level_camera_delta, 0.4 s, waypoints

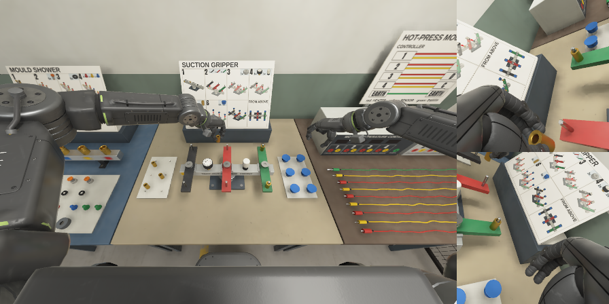R 327 423 380, 0 100 0, -64 0 76, 40, tips 13 13 105, 20 65 105, 5 66 105, -8 33 55, -18 32 50. L -44 453 428, -1 100 0, -72 -1 -69, 10, tips 13 -29 105, 20 -51 106, 5 -52 105, -9 -35 47, -18 -35 43. Base. Head 0 52. Camera 646, 0 79 61, 100 0 0

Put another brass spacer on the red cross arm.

R500500500500500500501t500500500i500501500m500500500r500500499l500500500 L539519507500498499490t499485495i499508498m500507496r500500500l500500500 B500500500 E501499
